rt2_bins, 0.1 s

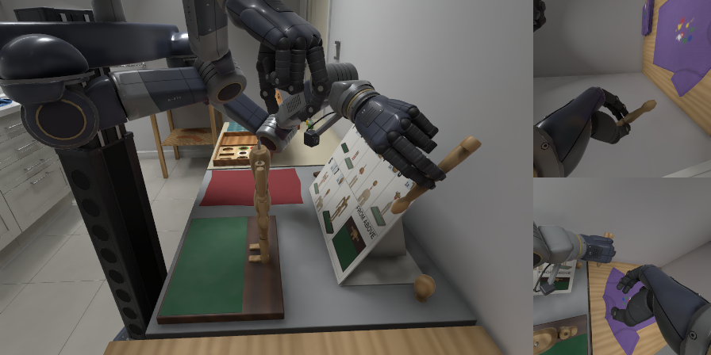R 475 -188 400, -1 3 -100, 96 -27 -1, 35, tips 15 22 124, 24 72 126, 7 72 125, -10 40 66, -22 39 60. L 670 -145 300, 81 -14 -56, 2 97 -22, 11, tips 15 -34 124, 23 -60 125, 6 -60 125, -10 -43 56, -22 -42 51. Base. Camera 568 -562 491, -29 84 -46, 95 31 -3

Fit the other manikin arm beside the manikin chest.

0 138 135 141 127 128 123 161 128 128 128 128 128 128 128 128 128 128 128 128 128 128 128 123 129 139 131 108 118 255 128 128 128 128 128 128 128 128 128 128 128 128 128 128 128 128 128 128
